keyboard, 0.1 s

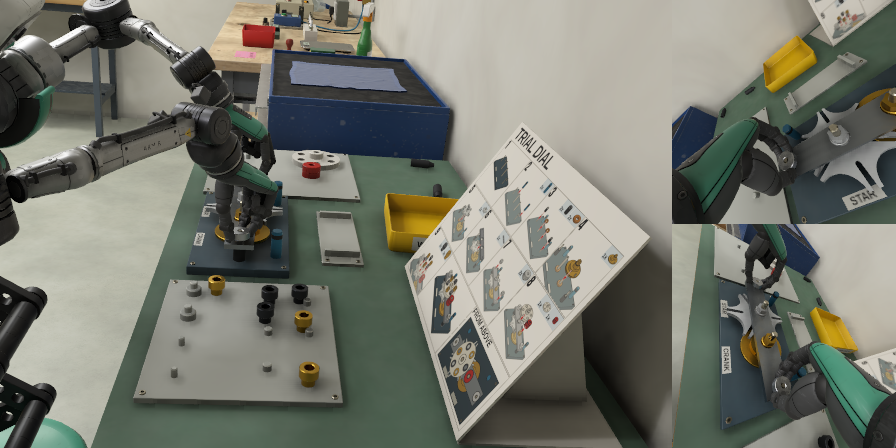R -115 447 973, -2 100 1, 57 0 82, 21, tips 16 28 124, 24 63 126, 7 66 125, -10 41 57, -22 41 51. L -132 447 1227, -1 100 0, -99 -1 -13, 22, tips 15 -29 124, 24 -66 125, 5 -65 125, -10 -42 57, -22 -41 51. Base. Camera 505, 3 40 92, 100 -9 0

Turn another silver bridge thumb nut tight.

R> e10 x15 L> e10 x15 ring 0 -2 -1
